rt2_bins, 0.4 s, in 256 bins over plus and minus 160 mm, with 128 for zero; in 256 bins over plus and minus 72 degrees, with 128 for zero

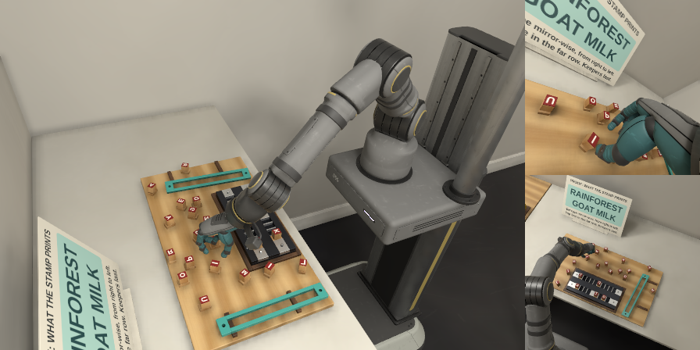R 570 97 71, 0 0 -100, 81 -58 0, 16, tips 13 19 104, 13 59 105, 6 36 62. Base. Camera 732 646 754, -34 -70 -63, -92 40 5

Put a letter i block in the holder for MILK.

0 129 130 109 127 128 129 205 128 128 128 128 128 128 128 128 128 128 128 128
